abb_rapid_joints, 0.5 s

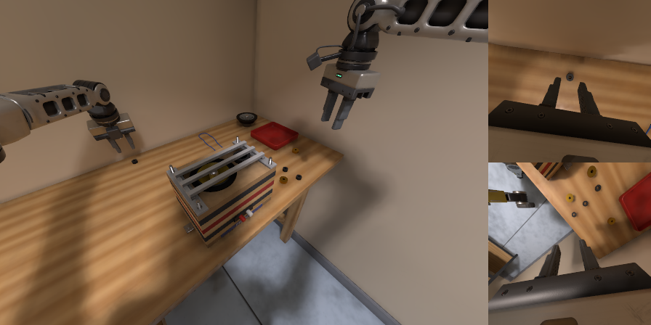R joints 121 35 -113 74 -65 93 111, 520 -228 1114, 0 0 -100, 97 23 0, 37. L joints 96 37 -112 38 100 -72 35, 623 438 959, 18 13 -97, 57 -82 0, 34. Torso joints 421. Base. Head 0 40. Camera 125 0 1304, 76 0 -64, 0 -100 0
T_ROB_R: MoveAbsJ [121.0,34.9,-113.0,73.9,-64.8,92.9,111.4], vmax, fine, tool0;
T_ROB_R: g_MoveTo 36.6;
T_ROB_L: MoveAbsJ [96.0,36.8,-112.0,37.6,100.1,-72.2,35.4], vmax, fine, tool0;
T_ROB_L: g_MoveTo 33.7;
Set_torso [420.9];
Set_base [0.0,0.0,0.0];
Set_head [-0.1,40.1];

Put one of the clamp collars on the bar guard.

T_ROB_R: MoveAbsJ [121.0,34.8,-113.0,73.8,-64.7,93.0,111.4], vmax, fine, tool0;
T_ROB_L: MoveAbsJ [95.7,35.9,-114.7,36.6,102.5,-70.5,34.8], vmax, fine, tool0;
